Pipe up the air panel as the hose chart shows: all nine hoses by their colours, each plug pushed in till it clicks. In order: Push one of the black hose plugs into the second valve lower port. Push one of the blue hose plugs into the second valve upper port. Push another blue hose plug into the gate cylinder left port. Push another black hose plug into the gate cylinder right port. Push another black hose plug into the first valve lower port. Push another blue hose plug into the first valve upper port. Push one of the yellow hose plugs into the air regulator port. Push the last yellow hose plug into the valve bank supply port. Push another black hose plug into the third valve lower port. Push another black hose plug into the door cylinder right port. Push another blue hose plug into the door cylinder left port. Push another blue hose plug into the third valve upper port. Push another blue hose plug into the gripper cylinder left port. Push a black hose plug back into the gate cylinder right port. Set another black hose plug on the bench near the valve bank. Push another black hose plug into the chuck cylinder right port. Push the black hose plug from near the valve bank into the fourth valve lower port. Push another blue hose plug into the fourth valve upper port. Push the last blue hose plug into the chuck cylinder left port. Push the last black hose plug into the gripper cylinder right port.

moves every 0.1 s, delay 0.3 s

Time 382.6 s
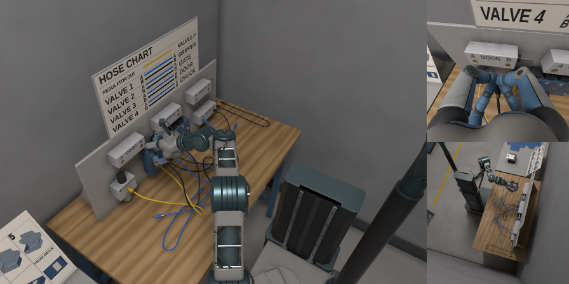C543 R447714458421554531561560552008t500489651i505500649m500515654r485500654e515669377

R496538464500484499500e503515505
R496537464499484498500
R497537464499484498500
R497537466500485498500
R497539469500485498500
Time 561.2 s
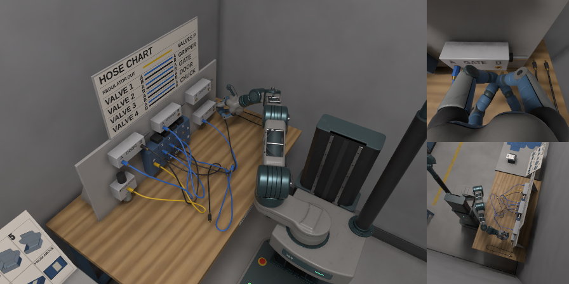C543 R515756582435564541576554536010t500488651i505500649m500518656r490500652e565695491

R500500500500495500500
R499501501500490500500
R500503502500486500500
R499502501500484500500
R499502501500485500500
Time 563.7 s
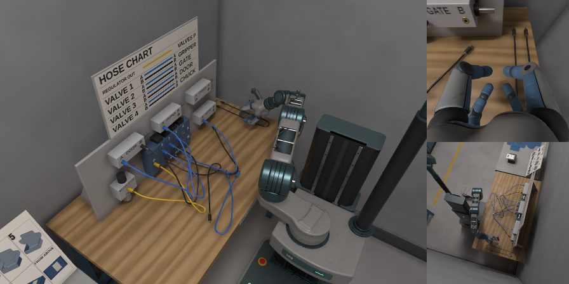C543 R555766584444572541583549527038t500471657i528500658m500528658r472500658e585700495

R510521502
R504521499
R503514490500502500500e497505491
R504507479500504500500e493496480
R505502469500505500500e491490471
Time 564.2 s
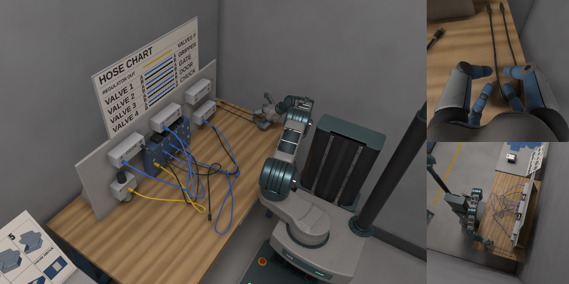C543 R569776587451574546587547516038t500471657i528500658m500528658r472500658e589704496

R507501464500506500500
R509501462499506500500
R508501462499506499500m500503501r498500501
R508501463499505499500r497500501
R507498465499505500500
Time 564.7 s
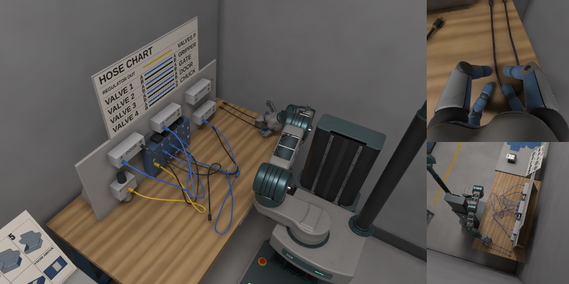C543 R572779573455574550587548509036t500471657i528500658m500527657r473500657e586699481

R505491476499504500500m500504501
R501482489499502500500
R493479505m500500499r500500499
R485482518500500501500m500499500r501500500
R476489531502499502500
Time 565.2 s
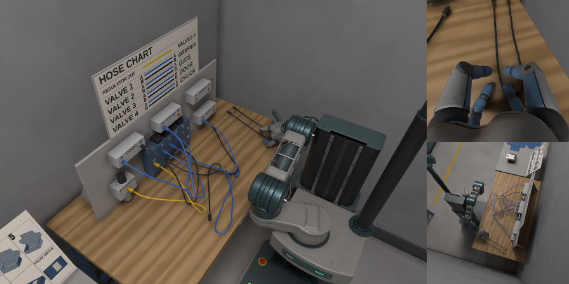C543 R576776557460574554588547501039t500471657i528500658m500530658r471500658e584690467

R469495539503499502500m500499500
R466498542503499502500
R465498542504499502500
R465498542504499503500e488520527
R465498542504499503500e489521529
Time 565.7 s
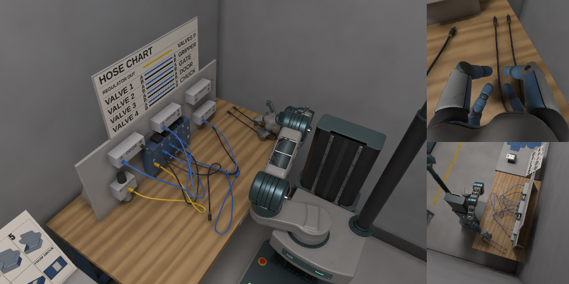C543 R565770571457572555587549503039t500471657i528500658m500529658r471500658e578693477

R465498543504499502500e488520528
R466498543504499502500e490519530
R465498542504499503500e491523529
R467498542504500503500
R470498537504500502500
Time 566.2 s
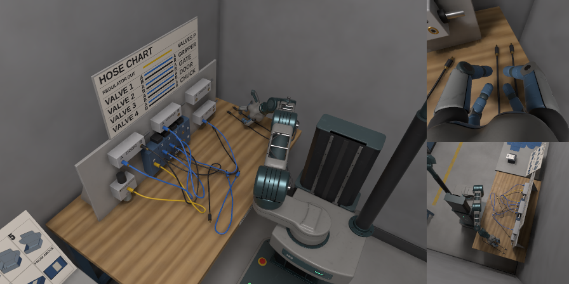C543 R546769594453567558585553508038t500471657i528500658m500529658r472500658e572703493

R476499529503500502500
R486499517
R495499507502500501500
hold
hold
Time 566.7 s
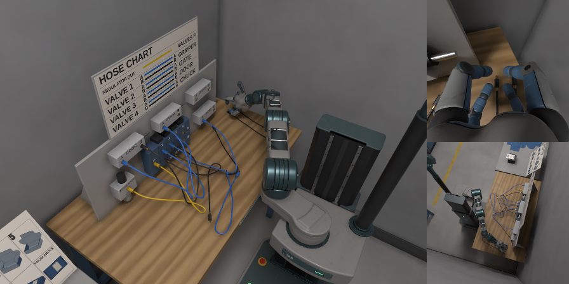C543 R530768612450563560583555511038t500471657i528500658m500529658r472500658e570713506

hold
hold
hold
R500508499500499500500
R500516497500498500500
R501521497
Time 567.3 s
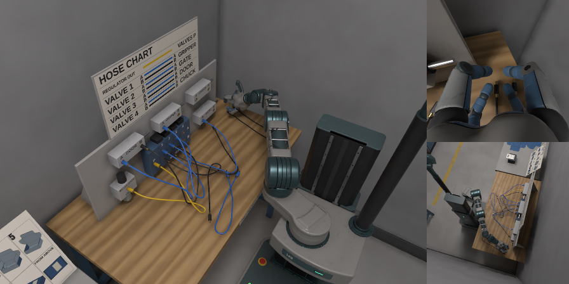C543 R530768613450561561582556512038t500471657i528500658m500529658r472500658e570713506

R500521497500499500500
R500517498
R500512499
R500508499
R500507499
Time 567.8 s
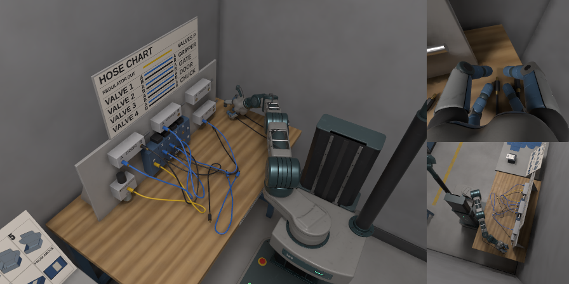C543 R530777612448562560582556514038t500471657i528500658m500529658r472500658e571718507

R500507500
Rr497500501
Rm500504502r496500501
Rt500505500i494500500m500498501r503500501
R500507500t500504500i496500499m500499500r501500500
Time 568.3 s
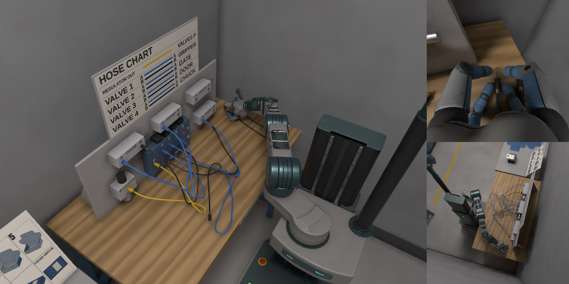C543 R530779612448561560582556514035t500471657i528500658m500526656r475500656e571719507

Rt500508497i486500495m500489496r511500496
R499506499t500515492i476500487m500479489r521500489
R499506499t500521488i467500479m500469481r531500481
Rt500517490i475500483m500470481r530500480
Rt500510495i485500490
Rt500509495i488500491
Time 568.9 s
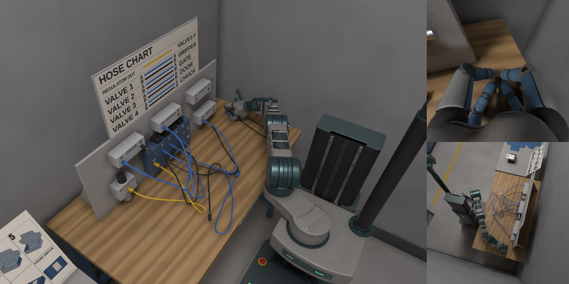C543 R530780612448561560582556514015t500485652i509500650m500519654r482500654e571719507

R500503499
R500500499i487500491r529500481
R500496500
R499487500
R500478500
R500476499r529500481
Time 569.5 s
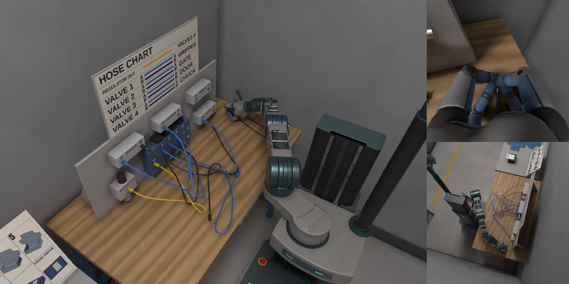C543 R530780612448562560582556514011t500488651i504500647m500518654r482500654e571719507

R500480500e499492497
R500489500t500511494i486500490m500470480r527500481
Rr527500481
R500499500r527500481
Rr527500482
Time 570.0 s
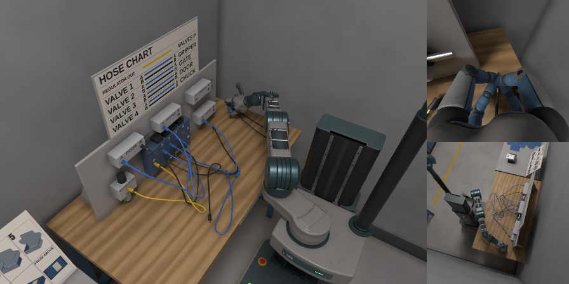C543 R530770612448561560582556514010t500488651i504500648m500517654r486500653e571714506

hold
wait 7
R500500499500499500500
R501500493500496500500
R502500485499493499500
R503500475499490499500
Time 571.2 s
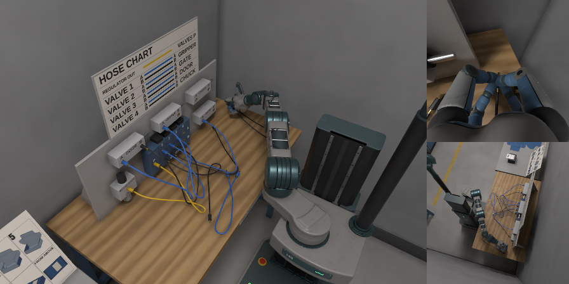C543 R530770612448561560582556514010t500488651i504500648m500517654r486500654e571714506

R502501467499486499500
R504501464499485499500
R505502464498485499500
R506502465499485499500
R507503466499486500500
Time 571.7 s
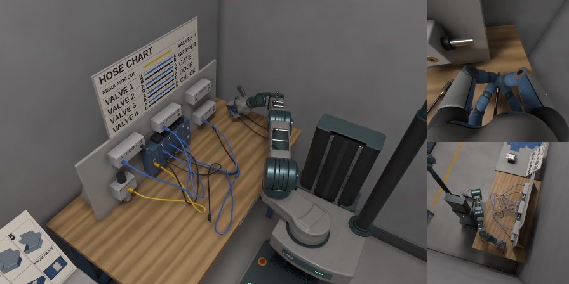C543 R531771600440563549579554527010t500488651i504500648m500517654r486500654e575710503

R508503467499486500500r527500481e512503495
R509504469499487500500e512504496
R509505469499487500500m500471481
R509505470499488500500
R508506476499490500500
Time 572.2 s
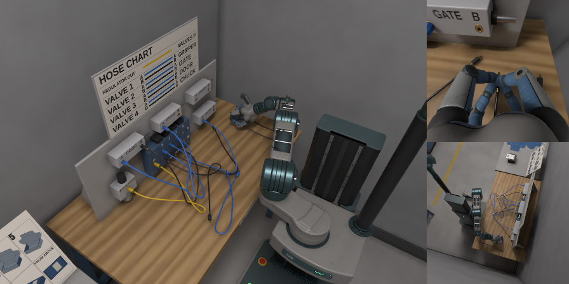C543 R535772580430564531570554547010t500488651i504500648m500517654r486500654e580709499

R506508482500492500500
R505511488499493499500
R503512491499495499500
R503510493500496499500
R502508494
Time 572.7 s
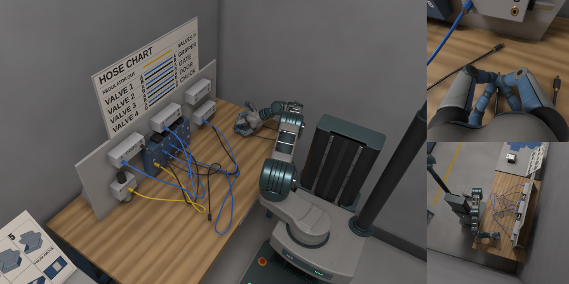C543 R538776568426565518561554558010t500488651i504500648m500517654r486500654e585710498

Rt500505498i495500497m500479488r518500489
R500502499499499500500t500493503i511500505m500497498r501500499
R500500500t500485506i523500509m500510503r487500503
Rt500485505i522500508m500512503r485500504
Rm500512503r484500504
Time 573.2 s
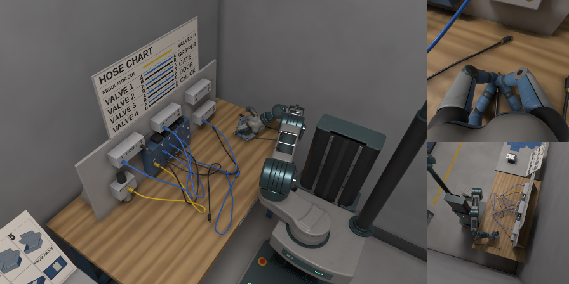C543 R539780565426565515559553561012t500486652i506500649m500518655r485500654e586712499

Ri507500502m500508502
Rm500508502r491500502
Rr491500503
Rm500508503
Rr491500503
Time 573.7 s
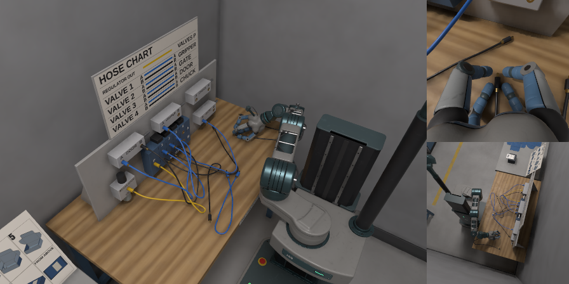C543 R539779565426565515559553561036t500471657i528500657m500526656r474500656e586712499

R500501500m500508503r491500503
R500498500m500508503r490500503
R499493500500501500500m500508502r491500503
R496487501500502500500m500507502
R484484504501506501500m500501500r499500501
R473486507501512503500m500496499r505500499
R465490508501515503500m500494498r506500498e469491477
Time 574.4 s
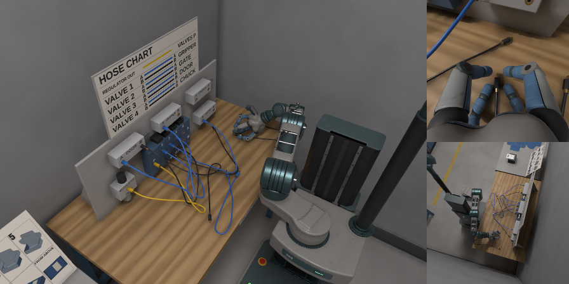C543 R539777566426565515559554560042t500471657i528500657m500533659r466500659e585709498

R464493508501517503500r505500498e467492476
R466497508501518503500r503500499e467491474
R470501507502518502500m500499500e468494474
R476503506502516501500e473495478
R481502505502513501500
